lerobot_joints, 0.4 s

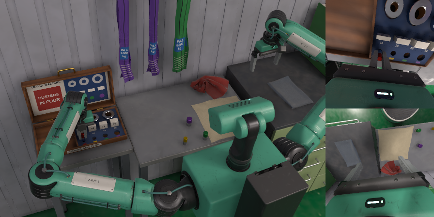R joints 152 60 -116 104 -54 111 -137, 442 -363 320, 0 0 -100, -1 100 0, 110. L joints 108 64 -104 98 98 -92 29, 578 419 54, -1 0 -100, -6 -100 0, 13. Torso joints 458. Base. Camera -528 555 1282, 65 -30 -70, -40 -92 3
{"right_j1.pos": 151.5, "right_j2.pos": 59.7, "right_j3.pos": -115.6, "right_j4.pos": 103.6, "right_j5.pos": -54.5, "right_j6.pos": 111.3, "right_j7.pos": -136.8, "right_grip.pos": 100, "left_j1.pos": 108.2, "left_j2.pos": 64.1, "left_j3.pos": -104.2, "left_j4.pos": 97.6, "left_j5.pos": 98.2, "left_j6.pos": -91.6, "left_j7.pos": 29.1, "left_grip.pos": 11, "t1.pos": 458.1, "forward.pos": 0.0, "left.pos": 0.0, "turn_left.pos": 0.0}

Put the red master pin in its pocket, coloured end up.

{"right_j1.pos": 151.5, "right_j2.pos": 59.7, "right_j3.pos": -115.6, "right_j4.pos": 103.6, "right_j5.pos": -54.5, "right_j6.pos": 111.3, "right_j7.pos": -136.8, "right_grip.pos": 100, "left_j1.pos": 108.1, "left_j2.pos": 64.0, "left_j3.pos": -104.2, "left_j4.pos": 97.7, "left_j5.pos": 98.2, "left_j6.pos": -91.6, "left_j7.pos": 29.3, "left_grip.pos": 0, "t1.pos": 458.1, "forward.pos": 0.0, "left.pos": 0.2, "turn_left.pos": 0.0}
